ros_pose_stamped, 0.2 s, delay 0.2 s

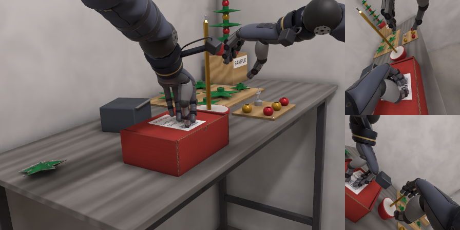R 503 -186 994, 54 -14 -83, 84 16 52, 50, tips 15 14 125, 21 79 125, 4 79 125, -13 79 122, -28 82 109. L 544 -40 893, -5 -4 -100, -48 88 -1, 13, tips 15 -32 124, 21 -61 125, 4 -60 125, -12 -62 121, -28 -64 110. Base. Camera -12 593 1148, 66 -69 -28, -73 -68 -6
right_pose: {position: {x: 0.5033, y: -0.1862, z: 0.9937}, orientation: {x: 0.635, y: 0.716, z: 0.133, w: 0.259}}
right_gripper: {position: 0.0497}
right_thumb: {thumb_x: 0.0147, thumb_y: 0.0143, thumb_z: 0.1247}
right_index: {index_x: 0.0214, index_y: 0.0787, index_z: 0.1251}
right_middle: {middle_x: 0.0042, middle_y: 0.0793, middle_z: 0.1254}
right_ring: {ring_x: -0.0126, ring_y: 0.0792, ring_z: 0.1220}
right_little: {little_x: -0.0279, little_y: 0.0820, little_z: 0.1094}
left_pose: {position: {x: 0.5439, y: -0.0395, z: 0.8928}, orientation: {x: 0.248, y: -0.968, z: 0.012, w: 0.030}}
left_gripper: {position: 0.0134}
left_thumb: {thumb_x: 0.0150, thumb_y: -0.0323, thumb_z: 0.1242}
left_index: {index_x: 0.0210, index_y: -0.0610, index_z: 0.1250}
left_middle: {middle_x: 0.0037, middle_y: -0.0604, middle_z: 0.1247}
left_ring: {ring_x: -0.0121, ring_y: -0.0621, ring_z: 0.1211}
left_little: {little_x: -0.0275, little_y: -0.0642, little_z: 0.1096}
base: {forward: 0.0000, left: 0.0000, turn_left: 0.000}

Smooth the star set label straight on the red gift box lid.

right_pose: {position: {x: 0.5041, y: -0.1859, z: 0.9932}, orientation: {x: 0.635, y: 0.716, z: 0.133, w: 0.259}}
right_gripper: {position: 0.0492}
right_thumb: {thumb_x: 0.0148, thumb_y: 0.0143, thumb_z: 0.1247}
right_ring: {ring_x: -0.0125, ring_y: 0.0789, ring_z: 0.1220}
right_little: {little_x: -0.0279, little_y: 0.0813, little_z: 0.1091}
left_pose: {position: {x: 0.5410, y: -0.0278, z: 0.9255}, orientation: {x: 0.267, y: -0.963, z: 0.009, w: 0.034}}
left_gripper: {position: 0.0416}
left_thumb: {thumb_x: 0.0150, thumb_y: -0.0169, thumb_z: 0.1243}
left_index: {index_x: 0.0210, index_y: -0.0766, index_z: 0.1253}
left_middle: {middle_x: 0.0036, middle_y: -0.0792, middle_z: 0.1258}
left_ring: {ring_x: -0.0121, ring_y: -0.0765, ring_z: 0.1211}
left_little: {little_x: -0.0270, little_y: -0.0761, little_z: 0.1097}
base: {forward: 0.0001, left: 0.0000, turn_left: 0.000}
